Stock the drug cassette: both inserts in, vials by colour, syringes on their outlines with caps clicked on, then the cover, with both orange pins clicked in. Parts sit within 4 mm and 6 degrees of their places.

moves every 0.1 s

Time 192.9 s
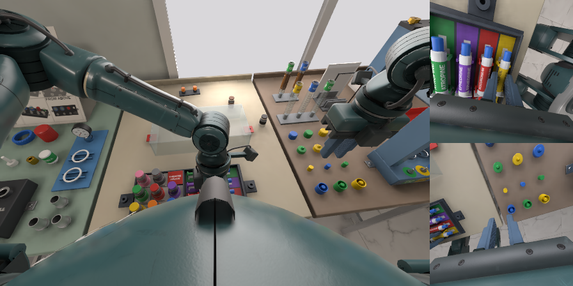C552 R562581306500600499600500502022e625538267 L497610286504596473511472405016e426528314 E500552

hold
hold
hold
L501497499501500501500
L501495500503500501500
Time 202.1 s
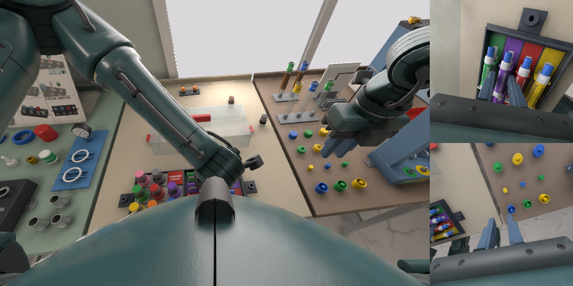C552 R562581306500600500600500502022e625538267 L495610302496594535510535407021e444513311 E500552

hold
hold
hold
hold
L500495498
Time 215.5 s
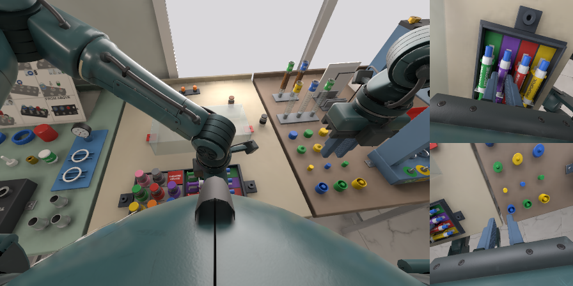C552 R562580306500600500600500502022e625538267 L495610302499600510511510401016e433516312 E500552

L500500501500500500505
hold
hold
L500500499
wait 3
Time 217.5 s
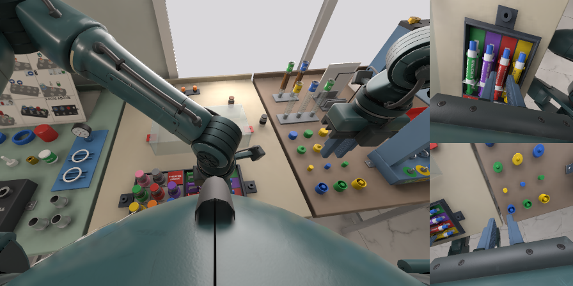C552 R562581306500600500600500502022e625538267 L496605294499600506511506401021e434513311 E500552

L499506500
L499507501
L500506501
L500506500
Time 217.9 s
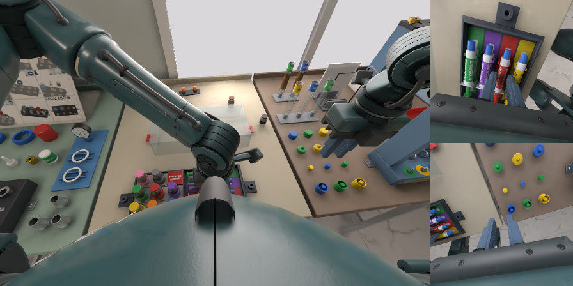C552 R562581306500600500600500502022e625538267 L496608294499600506511506401021e435514312 E500552

L500506500
L500506501
L500505501
L500503500
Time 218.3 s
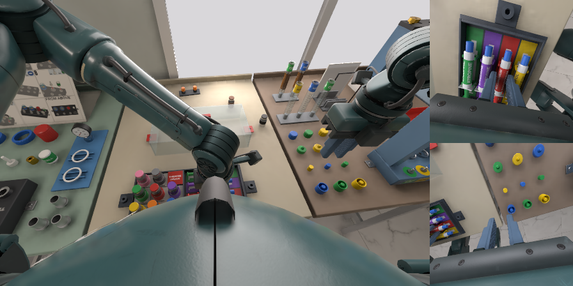C552 R562581306500600500600500502022e625538267 L496610294499600506511506401021e435516312 E500552

hold
hold
L500500500500500500480
hold
hold
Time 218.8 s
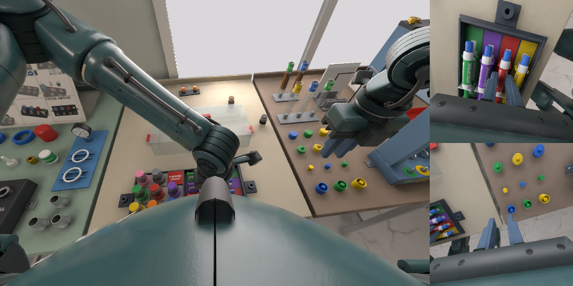C552 R562581306500600500600500502022e625538267 L496610294499600506511506401016e435516312 E500552

hold
hold
L500500500498500499500
L500500500495500499500e494500500
L500500500494500499500
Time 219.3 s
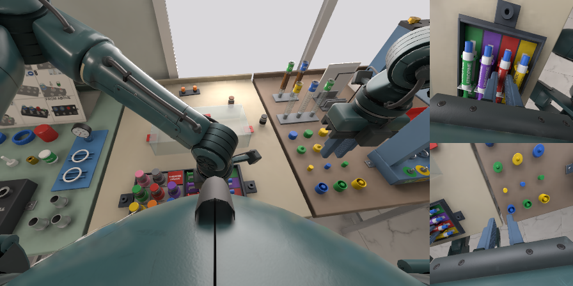C552 R562581306500600500600500502022e625538267 L496610294500600503511503401016e434517312 E500552

L499500500495500499500
L500500500495500499500
L500500500495500500500
L500500500496500500500
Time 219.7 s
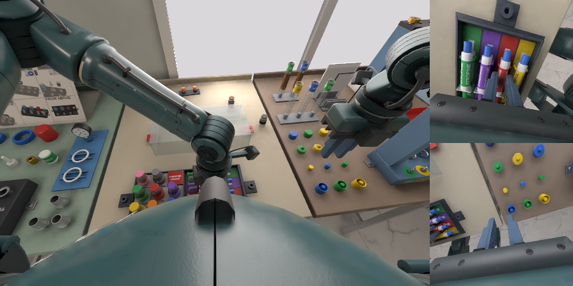C552 R562581306500600500600500502022e625538267 L496610294500600495511495401016e432518313 E500552

L500500500497500499500
L500500500498500499500
hold
hold
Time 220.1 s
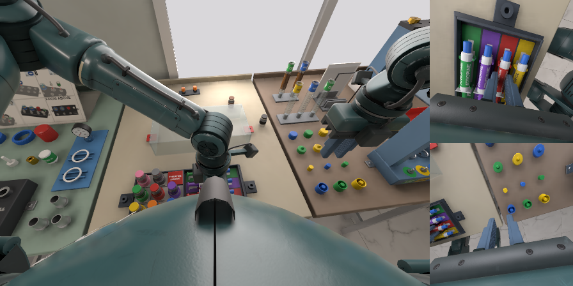C552 R562581306500600500600500502022e625538267 L495610294501600492511492401016e430519313 E500552

hold
hold
hold
hold
L500500501
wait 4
L500500500500499500510
L500500501500499500505
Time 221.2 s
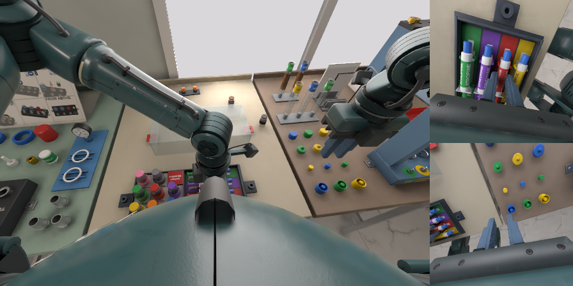C552 R562581306500600500600500502022e625538267 L495610294501600492511492401021e430519313 E500552

hold
hold
L500500499
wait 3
L500497500
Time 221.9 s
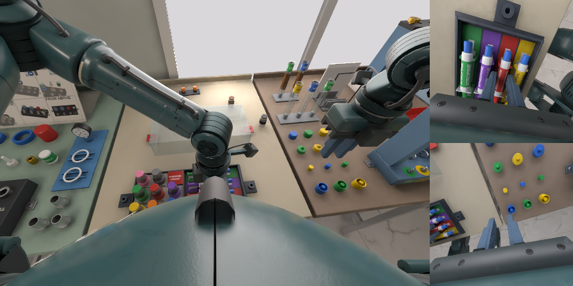C552 R562581306500600500600500502022e625538267 L495610294501600492512492401021e430519313 E500552

L500493500
L500490501
L500489500
L500491494498500500500
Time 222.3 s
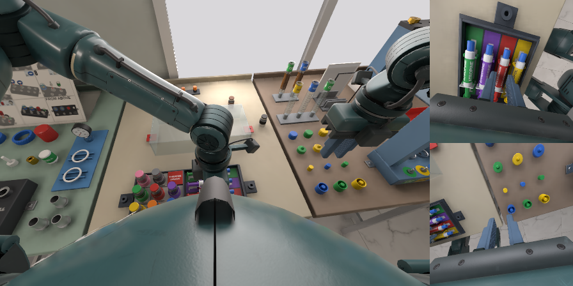C552 R562581306500600500600500502022e625538267 L496606294501600492512492401021e429517312 E500552

L502494487497500500500
L503497482497500500500
L503500482497501500500
L502501488
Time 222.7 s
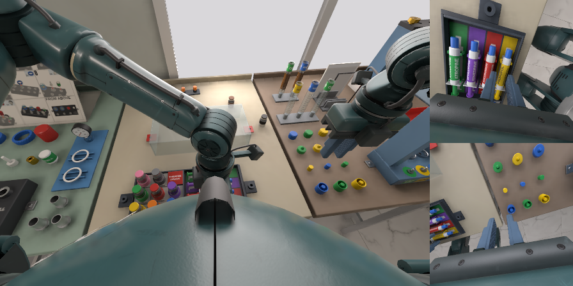C552 R562581306500600500600500502022e625538267 L496605287501599488511488401021e430517312 E500552

L501500495499500500500
hold
hold
L500503500
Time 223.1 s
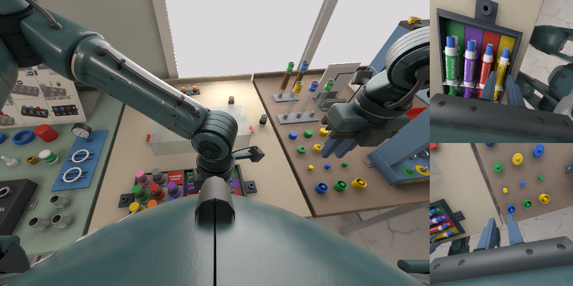C552 R562581306500600500600500502022e625538267 L497605287501599487511487401021e431518312 E500552

L499507500
L499508500e503501500
L500506500
L500505500
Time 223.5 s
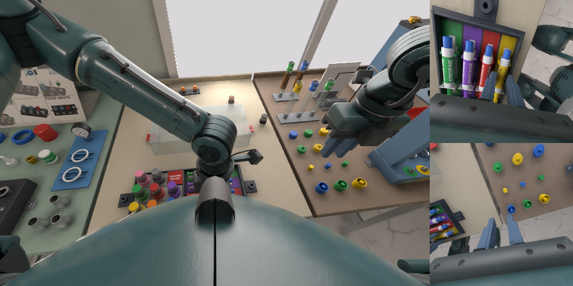C552 R562580306500600500600500502022e625538267 L496607286501599487511487401021e431518313 E500552

L500506499
L500506499
L500505500
L500503500
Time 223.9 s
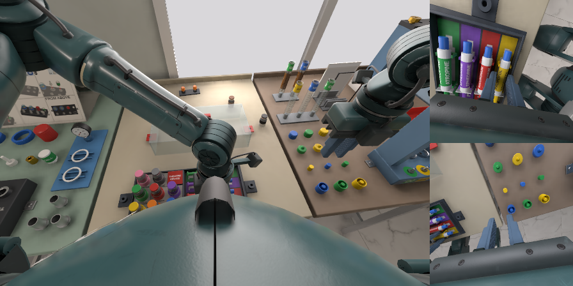C552 R562580306500600500600500502022e625537267 L496609286501599487511487401021e432519313 E500552

hold
hold
L500500500500500500480
hold
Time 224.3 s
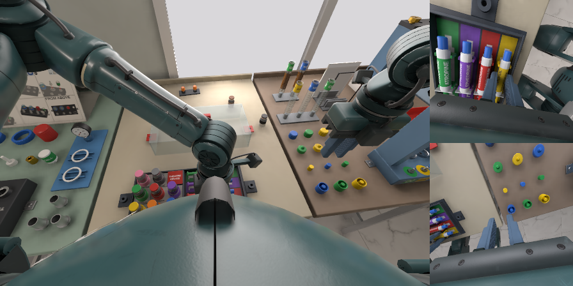C552 R562580306500600500600500502022e625537267 L496610286501599487511487401016e432520313 E500552

hold
hold
hold
L500500500501500500500
L500500500503500500500
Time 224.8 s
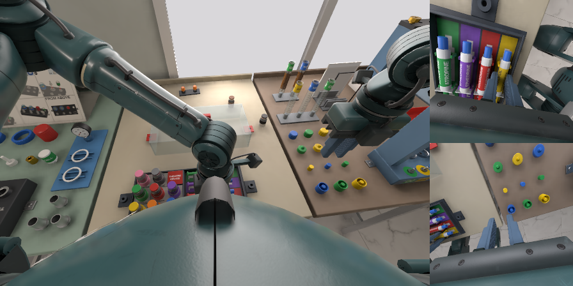C552 R562580306500600500600500502022e625538267 L496610286501599488511487401016e432519313 E500552

L500500501504500500500
L500500501504500501500
hold
hold
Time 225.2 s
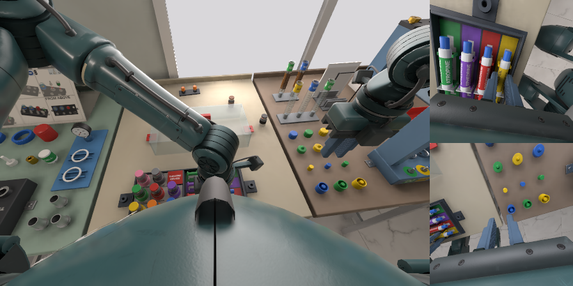C552 R562580306500600500600500502022e625538267 L496610286500600492511492401016e434518313 E500552

L500500500499500500500
L500500500498500499500
hold
L500500500499500500500
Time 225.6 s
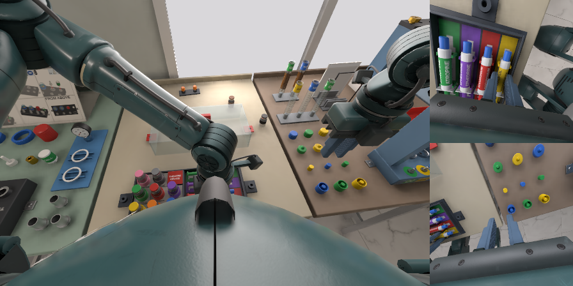C552 R562580306500600500600500502022e625537267 L496610286501600490511490401016e433519313 E500552

hold
hold
L500500500500500500510
L500500500500500500505
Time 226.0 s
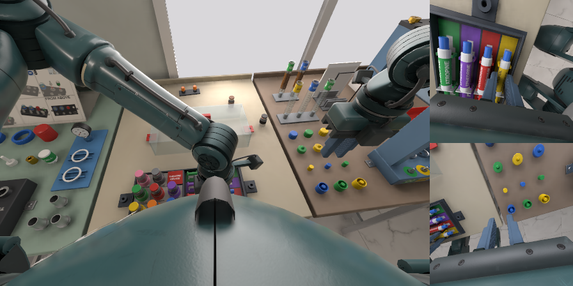C552 R562580306500600500600500502022e625538267 L496610286501600490511490401021e433519313 E500552

hold
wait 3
L500496501
L500492501
L500487500
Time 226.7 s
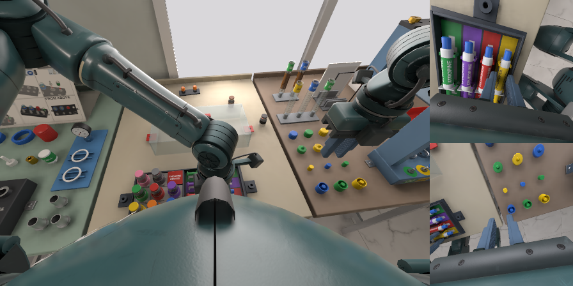C552 R562580306500600500600500502022e625537267 L496609286501600490511490401021e433518313 E500552

L500484500
L500483501
L500485501
L500491500
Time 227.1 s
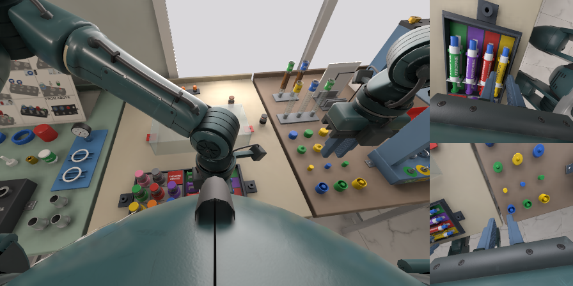C552 R562580306500600500600500502022e625538267 L496602287501600490511490401021e431514312 E500552

hold
hold
hold
L500490503500498500500
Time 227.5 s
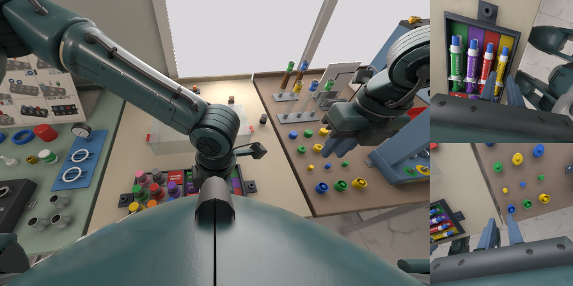C552 R562580306500600500600500502022e625537267 L496601287501600490511490401021e430514311 E500552

L499480508500495500540e491486495
L495476523501484501540
L492480539501472502540
L490486551501463502540
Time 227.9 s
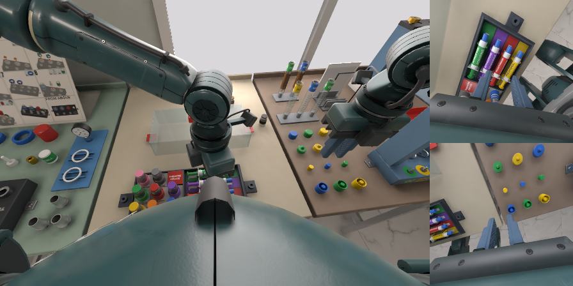C552 R562581306500600500600500502022e625538267 L494592299502600492539492408043e425509309 E500552

L489490558502458502540e485494494
L488492560502457503540e491494496
L488492560502457503500e496496498
L488493560502457502500e501497499
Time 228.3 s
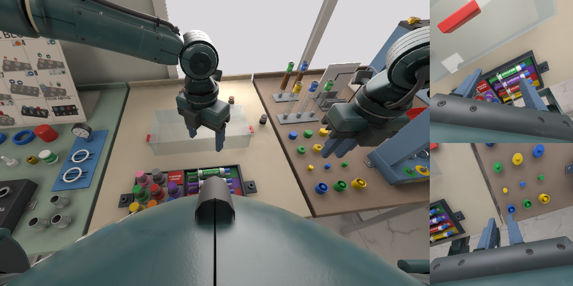C552 R562581306500600500600500502022e625538267 L490588324502600496586496449079e420507307 E500552

L488493558502458502500
L489493554502461503500
L490494546502466503500
L493496534502475502500
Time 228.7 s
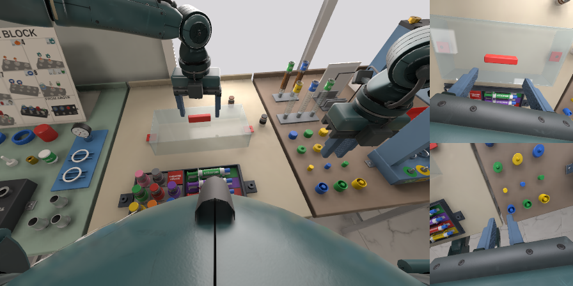C552 R562581306500600500600500502022e625538267 L485585345500600499600500501087e423508308 E500552

L496498522501484501500
L498499511501492500500
hold
hold
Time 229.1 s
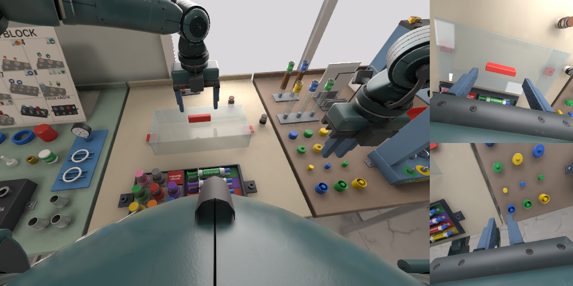C552 R562581306500600500600500502022e625538267 L485585350500600500599500512087e425509309 E500552

hold
L500506500e503498500
L500513500500500500493e504503502
L501519499
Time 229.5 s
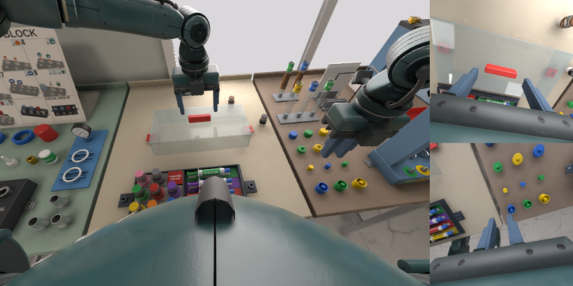C552 R562581306500600500600500502022e625537267 L485588350500600500599500512082e425509309 E500552

L501522499
L500519500
L500513500
L500507500
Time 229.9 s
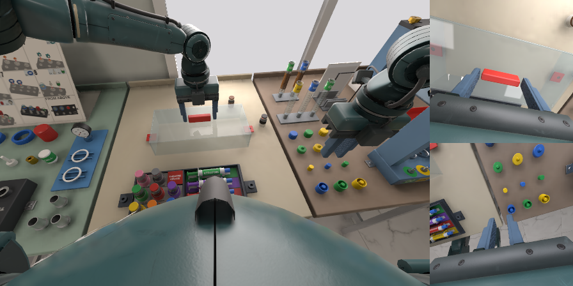C552 R562580306500600500600500502022e625538267 L485595349500600500599500512080e426513311 E500552

hold
hold
L500499500500500500479
hold
L500500500
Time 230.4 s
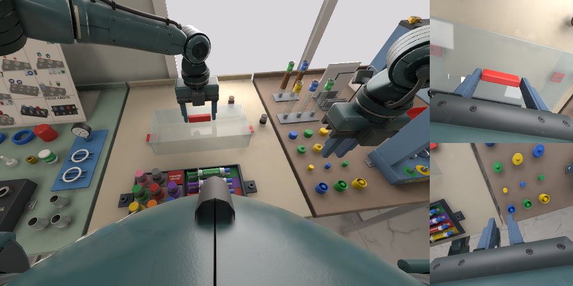C552 R562580306500600500600500502022e625538267 L485595349500600500599500511071e426513311 E500552

hold
hold
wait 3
L500490500
L500478498
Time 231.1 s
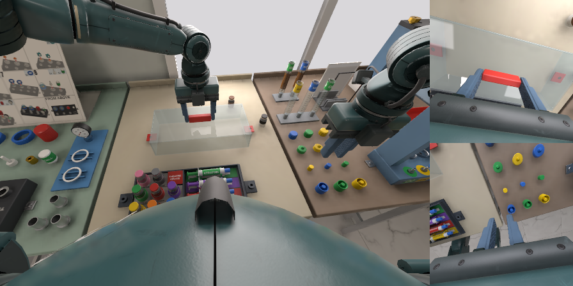C552 R562580306500600499600500502022e625538267 L485594349500600500599500511070e426513310 E500552

L500462491e494477491
L498454481e490469486
L497457468
L495468455
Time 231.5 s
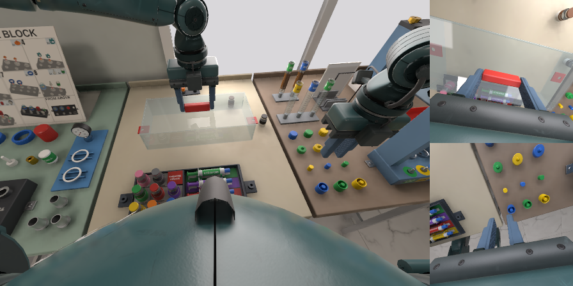C552 R562581306500600500600500502022e625538267 L484578342500600501599500512070e421502305 E500552

L494480446
L494488443e481479481
L494494442e485480481
L494495441e487483482
